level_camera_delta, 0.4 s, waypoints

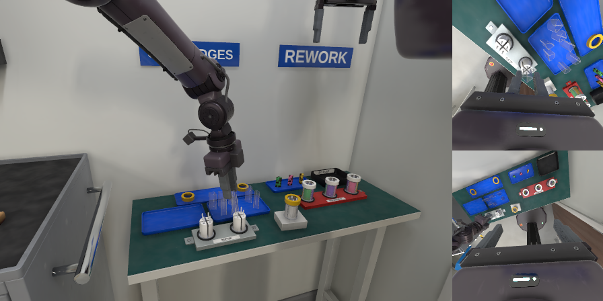R 286 -57 683, 0 100 0, 100 0 8, 110. L 16 313 562, 17 98 5, 45 -13 88, 25. Base. Camera 439, 1 34 94, 100 -2 0

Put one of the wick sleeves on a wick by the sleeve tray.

L500508499501500500497 B500500500
